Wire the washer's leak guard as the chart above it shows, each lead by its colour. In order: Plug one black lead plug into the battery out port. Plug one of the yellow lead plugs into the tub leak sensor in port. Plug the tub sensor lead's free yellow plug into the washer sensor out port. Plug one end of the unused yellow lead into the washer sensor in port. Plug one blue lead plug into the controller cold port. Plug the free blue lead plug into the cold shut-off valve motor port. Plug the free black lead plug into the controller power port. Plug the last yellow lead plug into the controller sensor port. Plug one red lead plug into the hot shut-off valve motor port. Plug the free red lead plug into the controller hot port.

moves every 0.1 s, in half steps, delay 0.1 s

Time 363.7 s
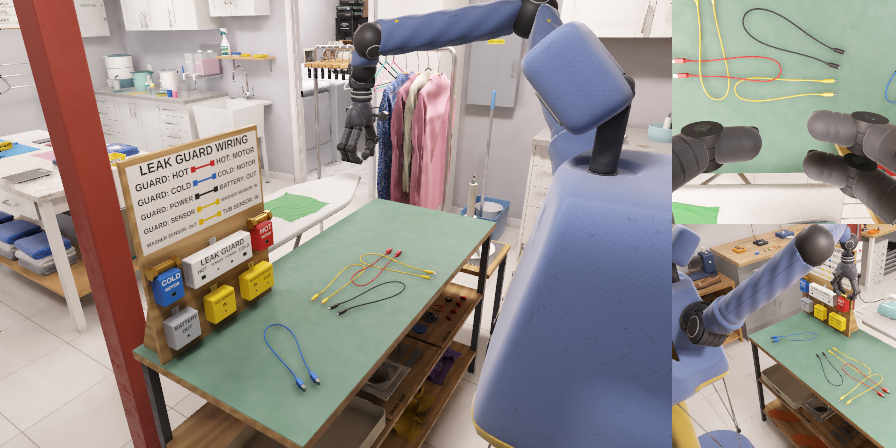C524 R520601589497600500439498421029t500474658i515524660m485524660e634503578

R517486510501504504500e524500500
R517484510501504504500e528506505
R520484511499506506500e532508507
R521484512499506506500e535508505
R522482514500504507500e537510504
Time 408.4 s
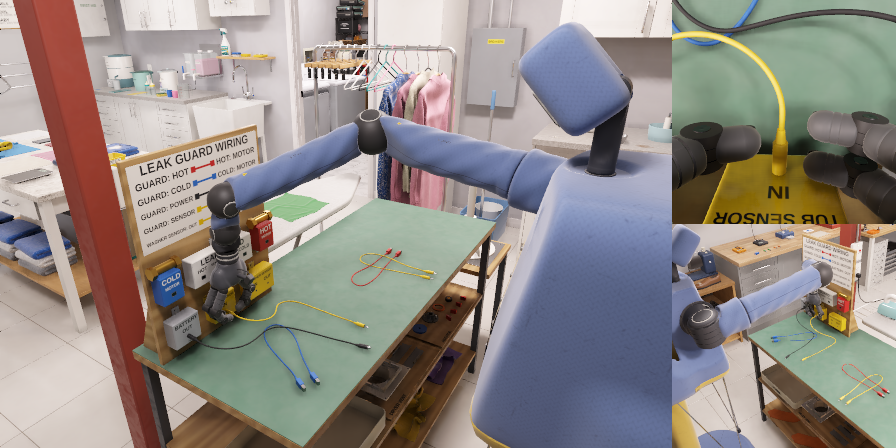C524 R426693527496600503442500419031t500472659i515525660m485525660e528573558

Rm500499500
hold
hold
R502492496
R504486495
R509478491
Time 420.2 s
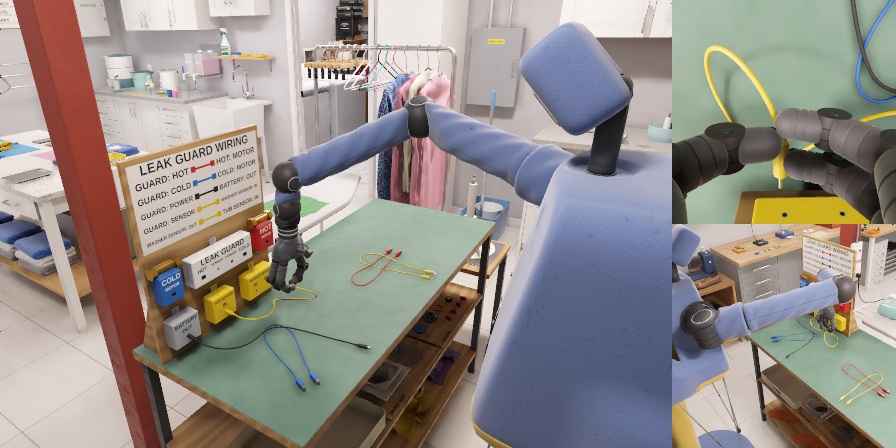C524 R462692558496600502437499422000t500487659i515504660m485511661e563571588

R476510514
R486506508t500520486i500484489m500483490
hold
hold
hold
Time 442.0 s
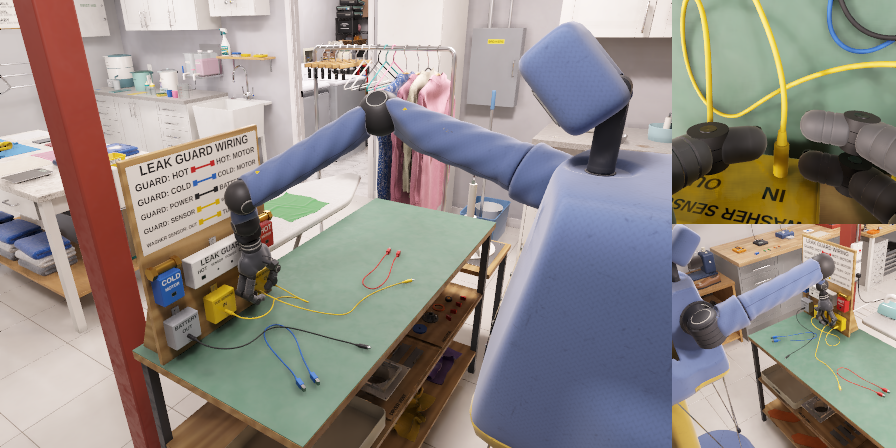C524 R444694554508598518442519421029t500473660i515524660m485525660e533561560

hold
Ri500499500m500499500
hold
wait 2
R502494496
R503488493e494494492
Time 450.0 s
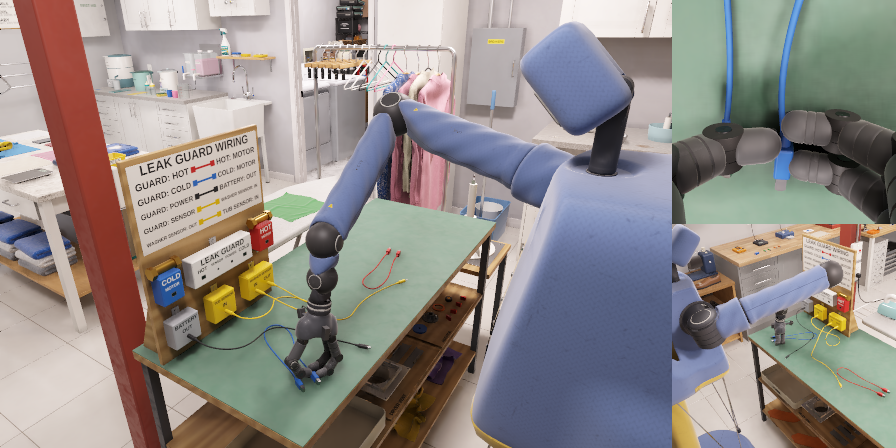C524 R483711483487597482584521551002t500487658i515508657m485514660e544564572

R503478500
R508460504t500523484i500485492m500477488
R509450506t500520486i500487493m500479489
R506452505t500521486
R505468504t500519488i500488494m500481490
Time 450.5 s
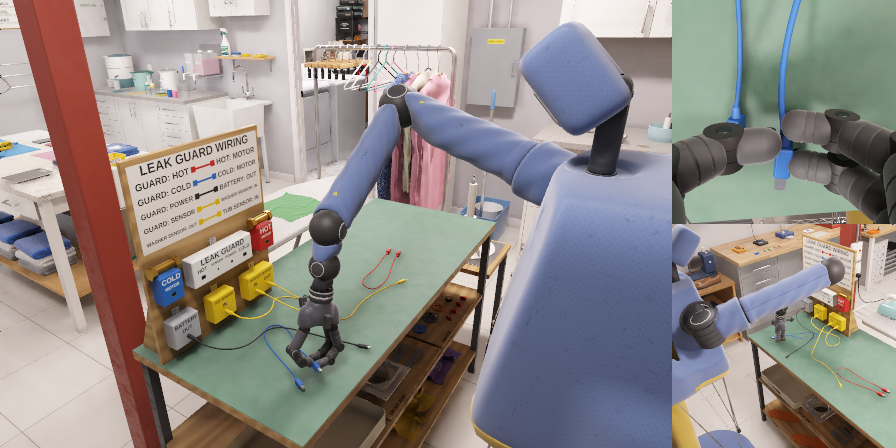C524 R485701485486597481584522550002t500486658i515508658m485514661e548558574

R501484502
Rt500519487i500488493
hold
hold
R498486501502504499500
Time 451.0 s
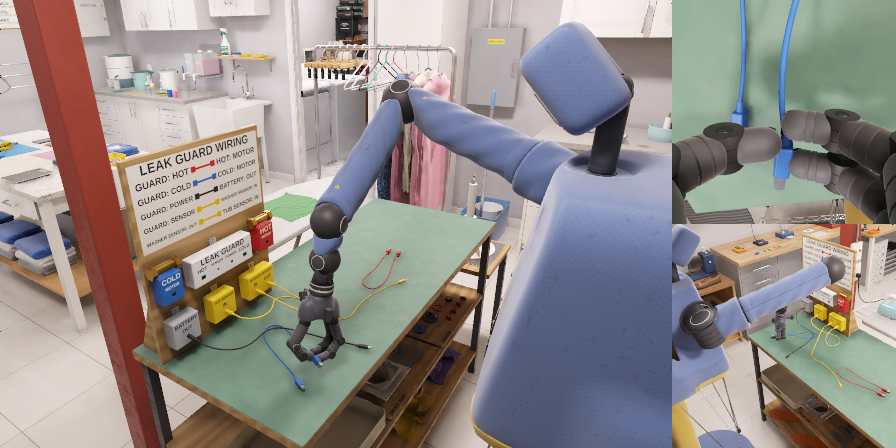C524 R485700485486597481584521550002t500487659i515508658m485514661e549556575

R496470505502512496500e504478495
R492448510504522495500e510460493
R489428515504530495500e516450491
R487410519503538491500t500522485i500486491m500478488e521442492
R486398525505544489500t500524482i500484489m500476486e524436488
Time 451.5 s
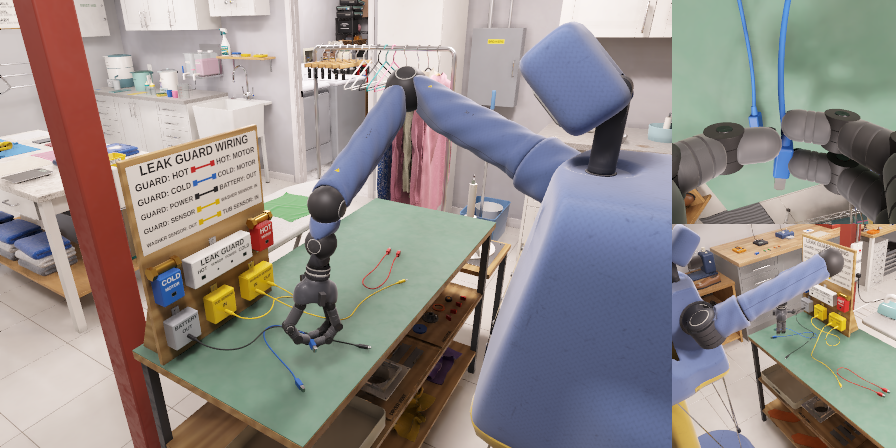C524 R483687489487598486593517534002t500487659i515508658m485514661e552548573

R484394526504544488500t500526480i500482488m500475484e525436487
R484396526504546488500m500474484e524440486
R482410527501548487500e518456487
R480426531500552486500e513470491
R478450535500558486500e505490497
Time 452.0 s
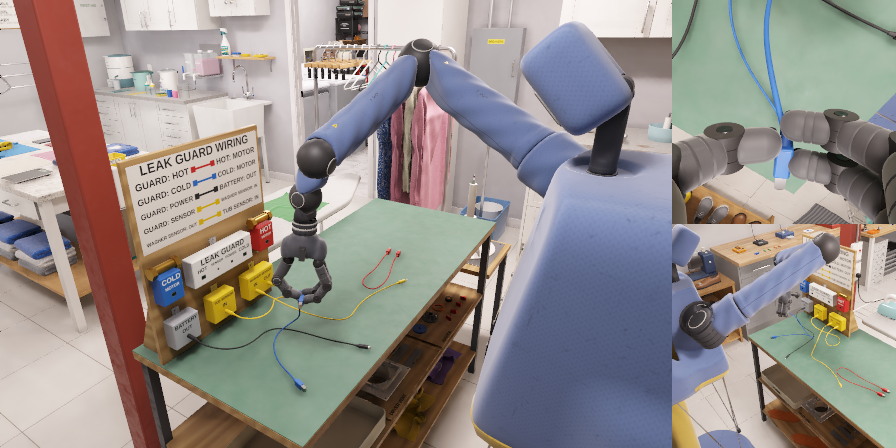C524 R478658498494600492599505484001t500487659i515507658m485514661e559529569

R476472539497562485500e497508502
R474486540494566485500
R475496542494568485500
R477500543492568486500
R477498543488568486500e513542532
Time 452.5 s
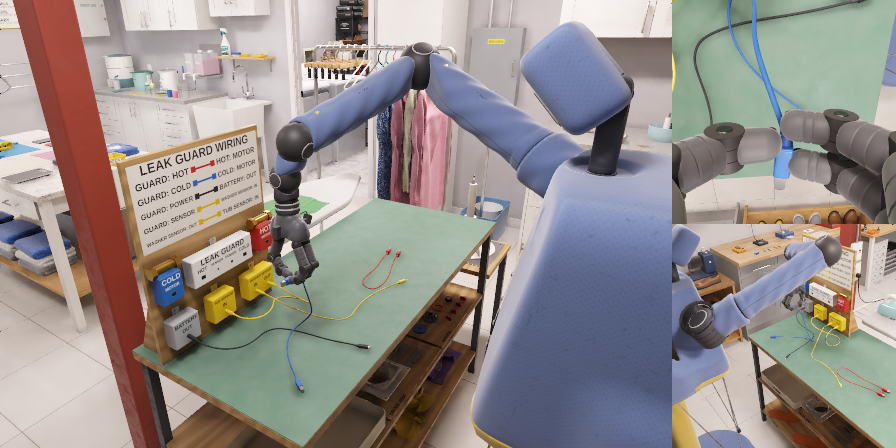C524 R471654510502599487569489428001t500487659i515507658m485514661e560535573

R480500541481564487500e521550541
R480498538474558487500
R482500537464552486500
R485502535455546488500
R487502531447540491500
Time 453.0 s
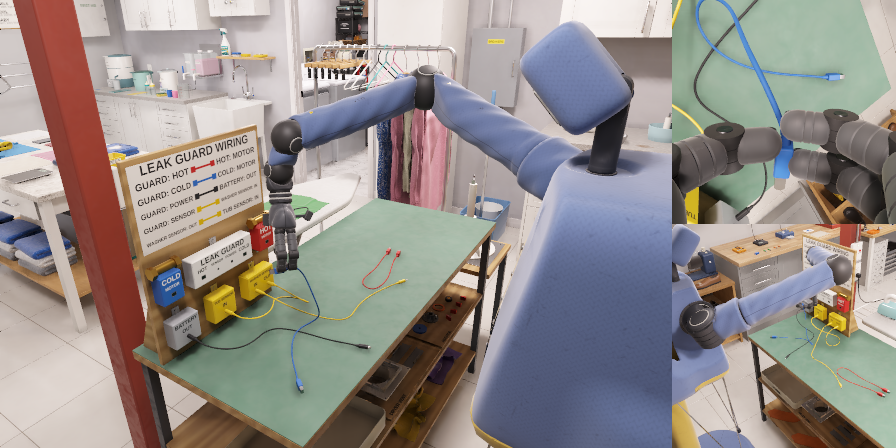C524 R466655521502590457519457412001t500487659i515507658m485514661e570554588

R488502528442536494500e571622567
R491502526442534501500e584620561
R492502523445534505500e592618555
R492502523445534509500e599618548
R493504525441536514500e612620541
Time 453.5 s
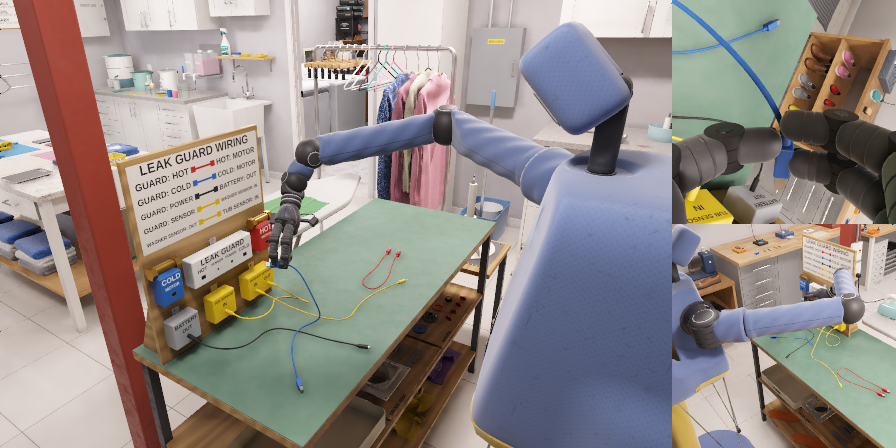C524 R462655528482557420494418443001t500487659i515507658m485514661e592584603

R493504525442538518500e613626533
R493504522446538523500e609626519
R490504521450536526500e583616508
R485506520453532528500e561612496
R479506522461528525500e532600490
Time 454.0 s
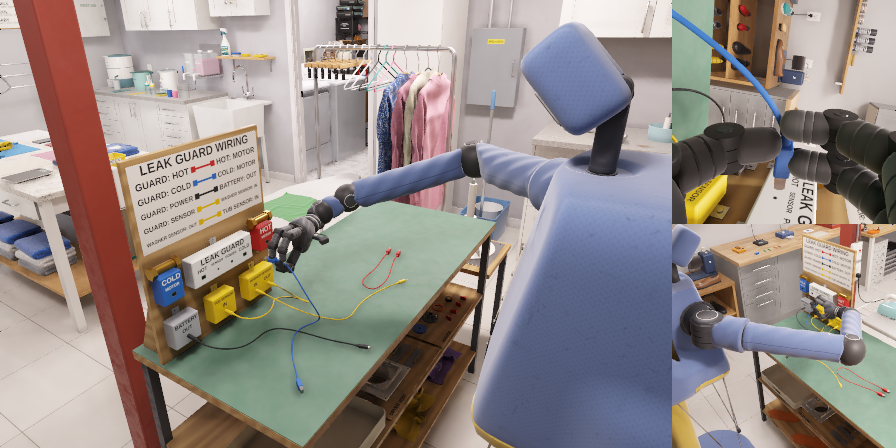C524 R458656535449510415500401489001t500487659i515507658m485514661e615613608

R470510523474520518500e505580487
R463512524485514513500e487566485
R459510521e471544486
R465508517e469522490
R476502512
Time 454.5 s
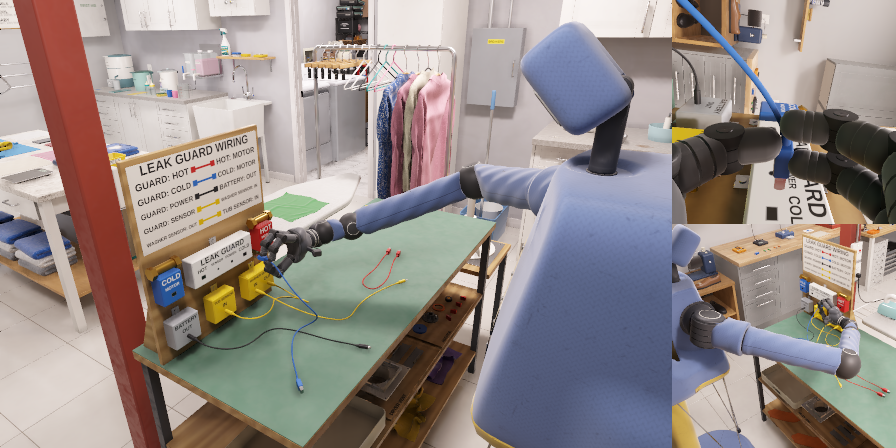C524 R449659543440494420508400501001t500487659i515507658m485514661e612625605

R488500504
hold
hold
hold
hold
R494498499
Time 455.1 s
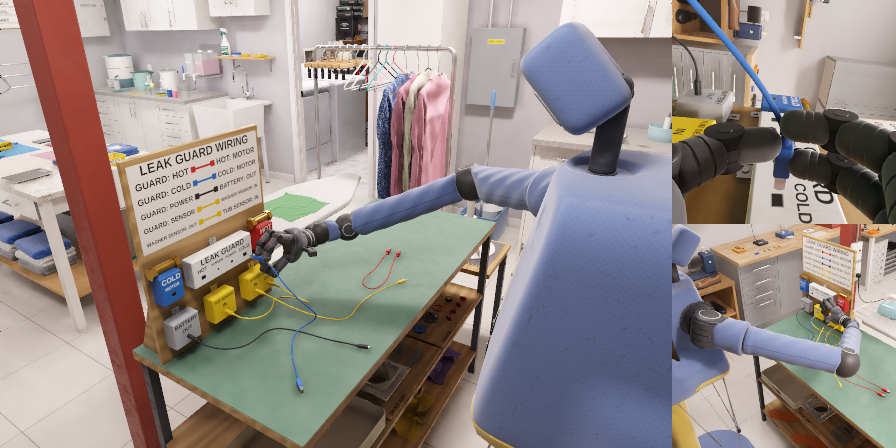C524 R447659544440494420508400501001t500487659i515507658m485514661e611626604

R491496501
R487496502
R486496505
R486498505
R488498504
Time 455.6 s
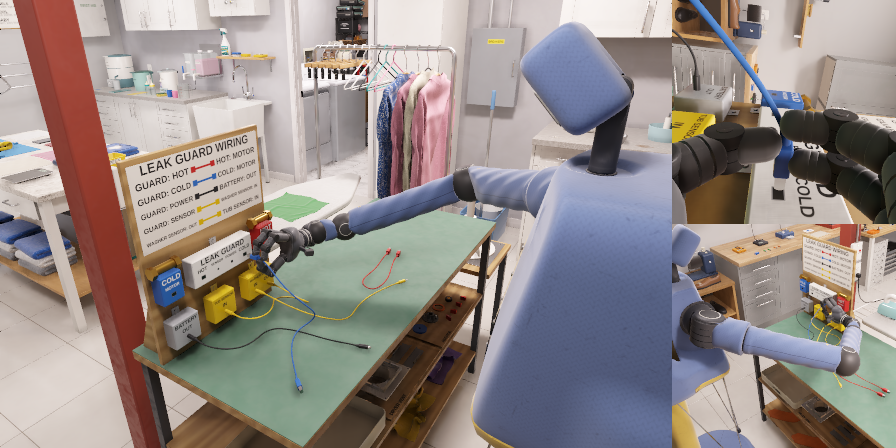C524 R444659545440494420508400501001t500487659i515507658m485514661e608626604

R491496501
R494496502
hold
hold
R500498500t500525481i500484490m500475485
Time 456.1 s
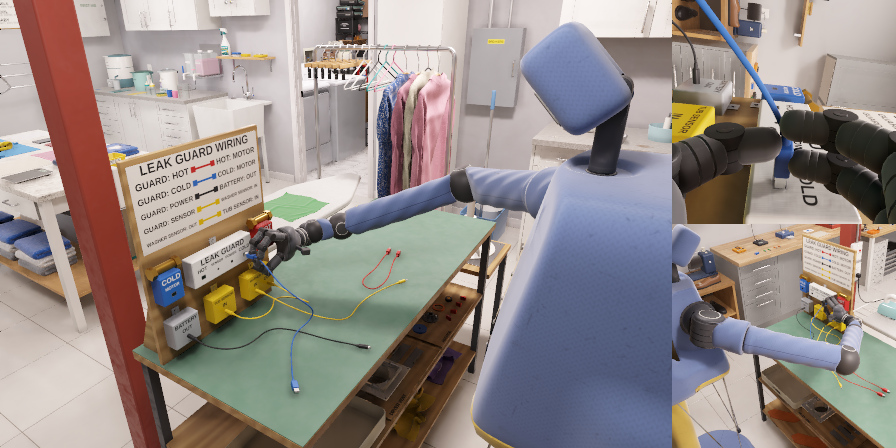C524 R442659546440494420508400501001t500487659i515507658m485514661e606627603

Rt500522484i500486492m500477487
Rt500523483i500485491
R497498502t500525481i500483490m500475485
R493498505t500526480i500482489m500474484
R492496506
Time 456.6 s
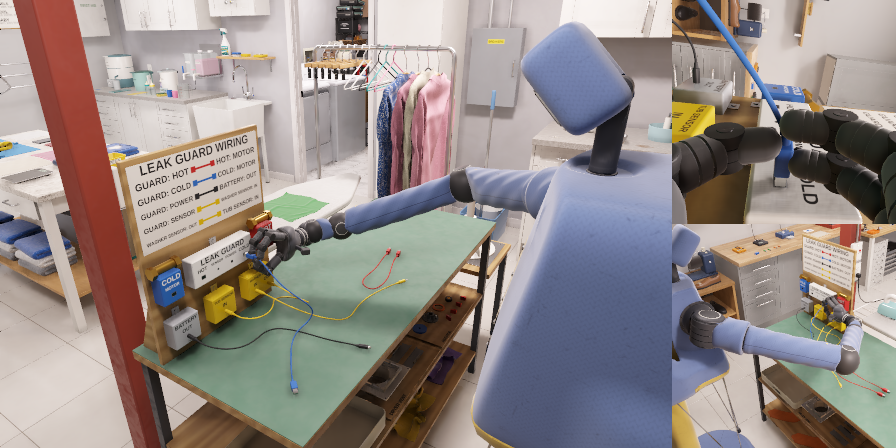C524 R441659547440494420509400501001t500487659i515506658m485514661e605627603

R490496507
hold
hold
hold
R491498509
R489498512
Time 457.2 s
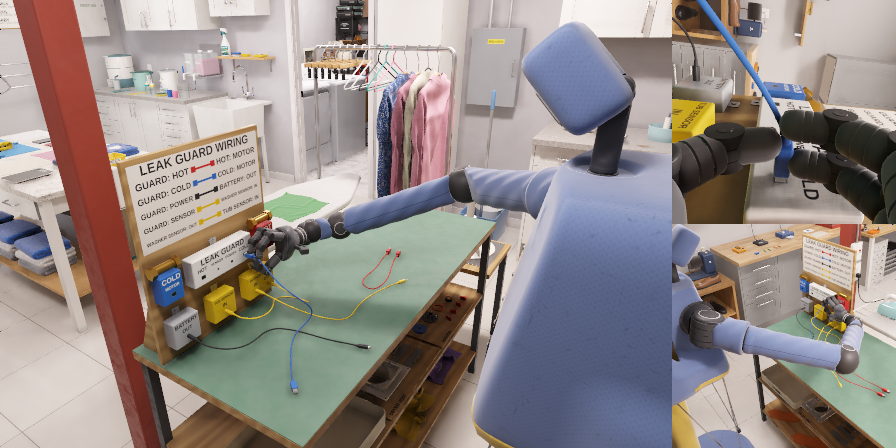C524 R441659547440494420508400501001t500487659i515506658m485514662e604627603

R486496515
R481496515
R481496515
Rt500527479m500473483
hold
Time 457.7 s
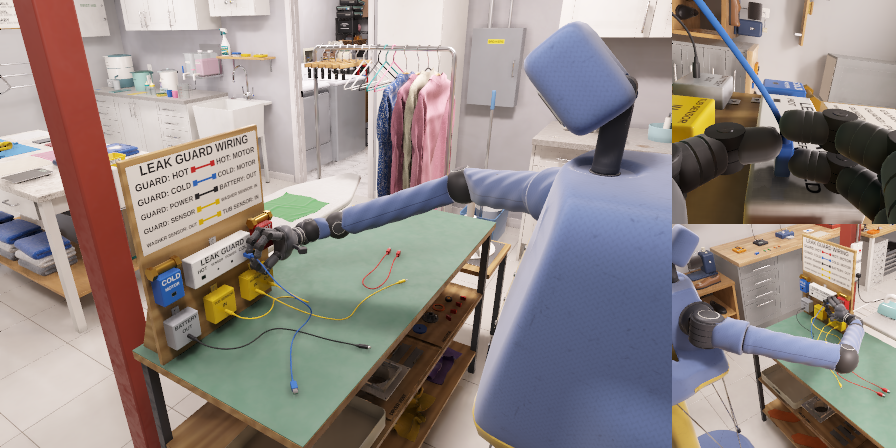C524 R439659548440494420508400501001t500487660i515506658m485514662e603627602

hold
R493498507
R496498505
R500498500
R502498496
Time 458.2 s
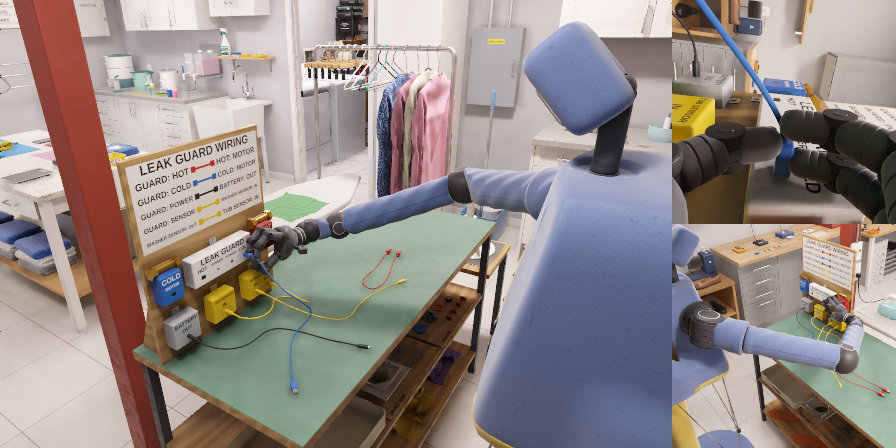C524 R440659548440494420508400501000t500487660i515506658m485514662e604627603

hold
R502496496
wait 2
Rt500525481i500484490m500474484
Rt500520484i500488492m500479487
Rt500505494i500502498m500493493
Rt500491498i500515501m500507497
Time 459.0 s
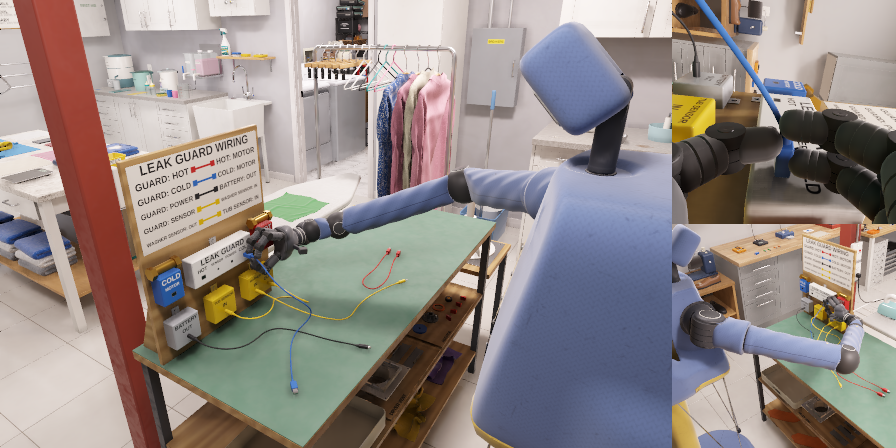C524 R440659548440494420508400501001t500487660i515506658m485514662e604627603

Rt500487500i500518502m500511498
Rt500486501i500517502m500512499
Rt500492500i500509501m500508500
Rt500498500i500503500m500502500
Ri500499500
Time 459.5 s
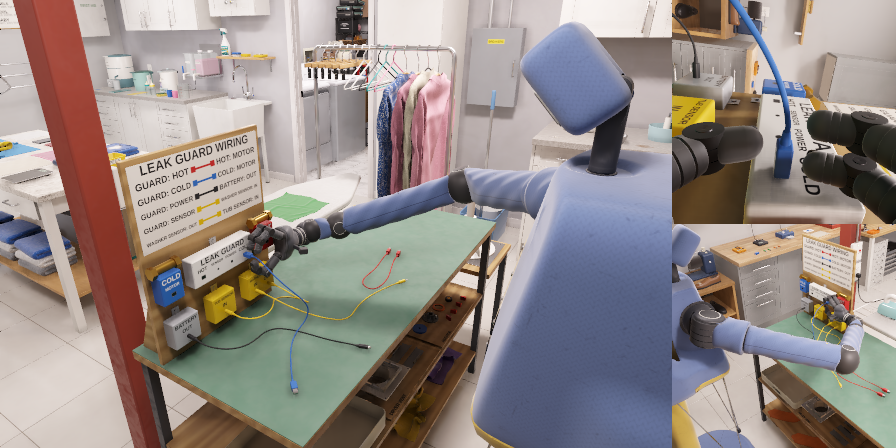C524 R440659548440494420508400501030t500473659i515526660m485526660e604627603

hold
hold
hold
R504498499
R509498503e503500500
R517498507e509494503
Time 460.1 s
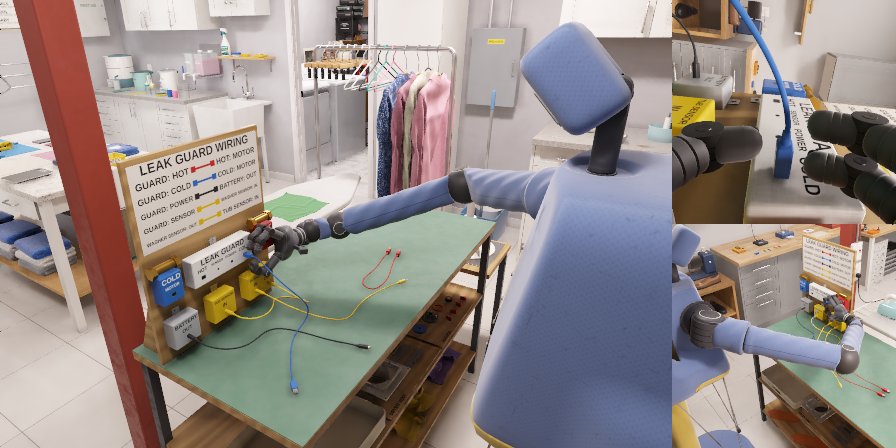C524 R440659548440494420508400501028t500474659i515525660m485525660e605627603

R527496508503500498500e520486508
R542492497510500493500
R553482485516500489500
R563478468522500482500
R566474454528498478500
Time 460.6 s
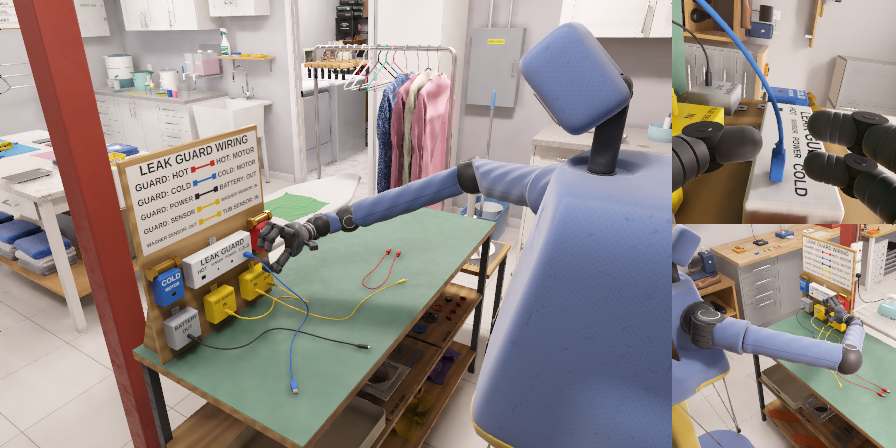C524 R451658548439504421502400493028t500474659i515524660m485525660e617613608

R557476448538490474500e525406512
R544480447543480470500e486420505
R526486453545472471500e443428498
R512488458549466473500e408430486
R505488458550462474500e380428474
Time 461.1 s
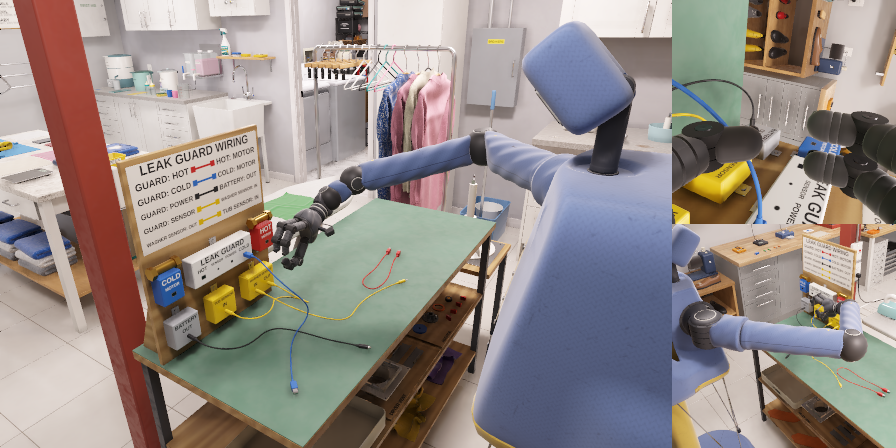C524 R464654535456546423484411457028t500474659i515524660m485525660e611593608

R502490457551462479500e371418466
R499488457552462483500e366394452
R500490454556460485500e363372437
R500492451558456489500e365364421
R501496446557450494500
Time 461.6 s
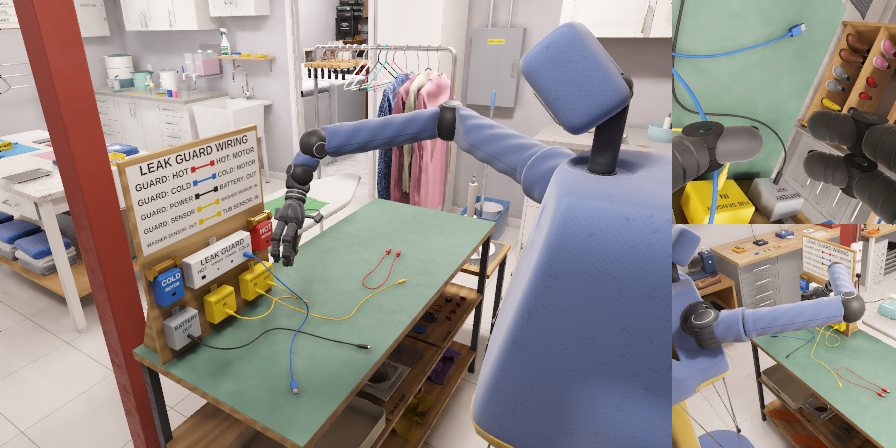C524 R465654525490583445495445417028t500474659i515524660m485525660e579564595

R503506442552442501500
R505518438542432505500
R506530435532424507500e408438413
R507536434522420507500e418458421
R507538434515418507500e428470428
